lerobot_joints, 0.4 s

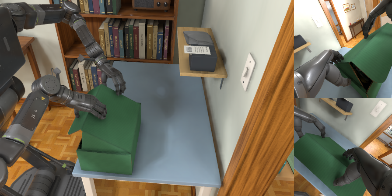R joints 47 36 -65 130 26 -82 69, 382 -39 982, 4 20 -98, 97 22 8, 90, tips 15 -5 124, 21 100 126, 4 100 125, -13 100 122, -28 98 106. L joints 63 66 -92 116 37 -14 52, 430 155 948, 13 -42 -90, -82 47 -34, 70, tips 15 -4 125, 21 -90 125, 3 -89 125, -13 -90 122, -28 -91 109. Torso joints 379. Base. Camera 653 -725 1623, -5 78 -62, 100 8 1
{"right_j1.pos": 46.9, "right_j2.pos": 36.2, "right_j3.pos": -65.5, "right_j4.pos": 130.2, "right_j5.pos": 26.0, "right_j6.pos": -82.2, "right_j7.pos": 69.3, "right_grip.pos": 94, "right_thumb_x.pos": 14.9, "right_thumb_y.pos": -5.1, "right_thumb_z.pos": 124.5, "right_index_x.pos": 21.3, "right_index_y.pos": 99.7, "right_index_z.pos": 125.5, "right_middle_x.pos": 4.0, "right_middle_y.pos": 100.5, "right_middle_z.pos": 125.2, "right_ring_x.pos": -12.8, "right_ring_y.pos": 99.9, "right_ring_z.pos": 121.8, "right_little_x.pos": -27.8, "right_little_y.pos": 97.6, "right_little_z.pos": 105.8, "left_j1.pos": 62.5, "left_j2.pos": 66.0, "left_j3.pos": -92.0, "left_j4.pos": 115.7, "left_j5.pos": 37.3, "left_j6.pos": -13.8, "left_j7.pos": 52.1, "left_grip.pos": 73, "left_thumb_x.pos": 14.7, "left_thumb_y.pos": -4.1, "left_thumb_z.pos": 124.7, "left_index_x.pos": 21.2, "left_index_y.pos": -89.7, "left_index_z.pos": 125.4, "left_middle_x.pos": 3.3, "left_middle_y.pos": -89.4, "left_middle_z.pos": 124.7, "left_ring_x.pos": -12.6, "left_ring_y.pos": -90.0, "left_ring_z.pos": 122.0, "left_little_x.pos": -27.7, "left_little_y.pos": -91.2, "left_little_z.pos": 108.5, "t1.pos": 379.5, "forward.pos": 0.0, "left.pos": 0.0, "turn_left.pos": 0.0}

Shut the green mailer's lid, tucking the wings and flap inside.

{"right_j1.pos": 46.9, "right_j2.pos": 35.3, "right_j3.pos": -65.6, "right_j4.pos": 129.3, "right_j5.pos": 26.2, "right_j6.pos": -82.4, "right_j7.pos": 69.3, "right_grip.pos": 94, "right_thumb_x.pos": 14.9, "right_thumb_y.pos": -5.6, "right_thumb_z.pos": 124.3, "right_index_x.pos": 21.3, "right_index_y.pos": 99.3, "right_index_z.pos": 125.3, "right_middle_x.pos": 4.0, "right_middle_y.pos": 99.3, "right_middle_z.pos": 125.2, "right_ring_x.pos": -12.8, "right_ring_y.pos": 99.4, "right_ring_z.pos": 121.8, "right_little_x.pos": -28.4, "right_little_y.pos": 99.7, "right_little_z.pos": 104.7, "left_j1.pos": 62.6, "left_j2.pos": 65.9, "left_j3.pos": -92.1, "left_j4.pos": 115.7, "left_j5.pos": 37.4, "left_j6.pos": -13.9, "left_j7.pos": 52.0, "left_grip.pos": 72, "left_thumb_x.pos": 14.8, "left_thumb_y.pos": -4.0, "left_thumb_z.pos": 124.7, "left_index_x.pos": 21.1, "left_index_y.pos": -87.4, "left_index_z.pos": 125.4, "left_middle_x.pos": 4.3, "left_middle_y.pos": -89.4, "left_middle_z.pos": 125.7, "left_ring_x.pos": -12.6, "left_ring_y.pos": -90.2, "left_ring_z.pos": 122.0, "left_little_x.pos": -27.8, "left_little_y.pos": -92.5, "left_little_z.pos": 108.4, "t1.pos": 379.4, "forward.pos": 0.0, "left.pos": 0.0, "turn_left.pos": 0.0}
